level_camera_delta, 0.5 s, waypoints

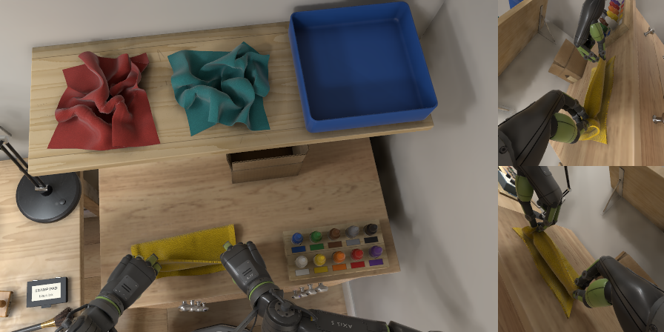R -26 999 120, -13 93 33, -56 -34 75, 0, tips 15 38 125, 26 49 125, 7 51 127, -10 43 56, -22 42 51. L -216 996 93, -5 92 38, -68 25 -69, 0, tips 19 -44 122, 24 -59 126, 7 -53 124, -11 -43 56, -22 -42 51. Base. Camera 1044, 1 95 32, 100 -1 0

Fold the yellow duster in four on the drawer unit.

R491456533t504534483i493483492m497484490r500500500l500500500 L489448551t499479489i497516494m498510494r500500500l501500501 B500500500
